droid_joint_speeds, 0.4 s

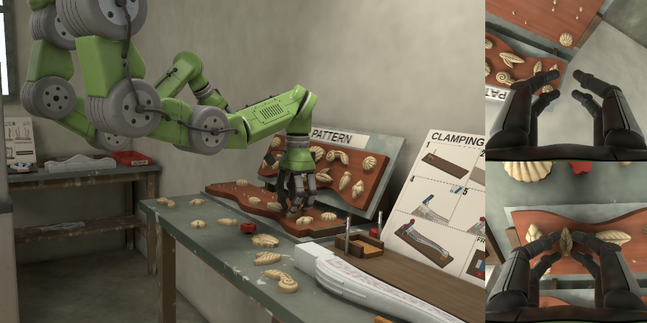R joints -13 12 50 43 48 -132 -28, 574 -81 62, 0 0 -100, 0 100 0, 15, tips 19 -15 146, 18 16 146, -18 17 146, -18 -16 147. L joints 11 -13 59 86 38 -116 -39, 587 300 205, 59 12 -80, -37 92 -13, 19, tips 19 18 147, 18 -18 147, -18 -18 147, -18 17 147. Torso joints 749. Base. Camera -114 -1001 371, 49 85 -17, 87 -50 2

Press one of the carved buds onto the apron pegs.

[0.00, 0.00, 0.00, 0.00, 0.01, -0.01, 0.00, 0.81, 0.000, -0.002, 0.000, 0.000, 0.000, 0.000, 0.000, -0.003, 0.000, 0.000, 0.000, 0.000, 0.00, 0.00, 0.00, 0.00, 0.00, 0.00, 0.00, 0.84, 0.000, 0.000, 0.000, 0.000, 0.000, 0.000, 0.000, 0.000, 0.000, 0.000, 0.000, 0.000, 0.000, 0.000, 0.000, 0.000]
